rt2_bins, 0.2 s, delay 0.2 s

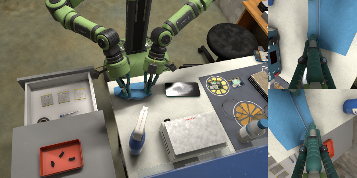R 604 -253 315, 54 20 -82, 77 28 58, 6. L 604 -164 297, 50 -29 -82, -79 -54 -29, 6. Camera 1010 -369 1051, -48 17 -86, 25 97 5

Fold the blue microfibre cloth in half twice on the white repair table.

0 122 125 128 130 124 128 254 126 126 128 126 126 138 255
